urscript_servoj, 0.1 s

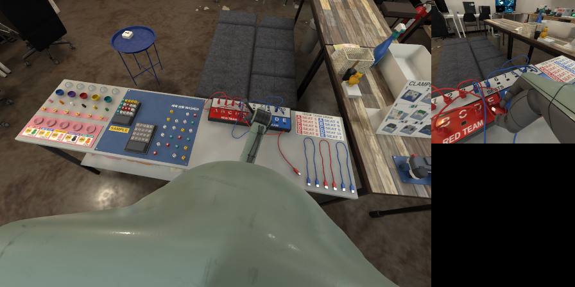R joints 9 14 89 6 -66 45, 702 -29 80, 21 49 -85, 74 -65 -19, 8, tips 19 37 149, 21 76 150, 8 53 89, -13 48 80. Torso joints 645. Base. Camera 93 14 876, 45 11 -88, 23 -97 0
servoj([0.1562, 0.2471, 1.5610, 0.1094, -1.1600, 0.7789])
rq_move(237)
set_thumb([0.019, 0.037, 0.149])
set_index([0.021, 0.076, 0.150])
set_middle([0.008, 0.053, 0.089])
set_ring([-0.013, 0.048, 0.080])
set_torso([0.645])
set_base([0.000, 0.000, 0.0000])

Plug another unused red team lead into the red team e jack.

servoj([0.1350, 0.1676, 1.6014, 0.0509, -0.9880, 0.8566])
set_ring([-0.013, 0.049, 0.080])
set_base([0.000, 0.000, -0.0001])
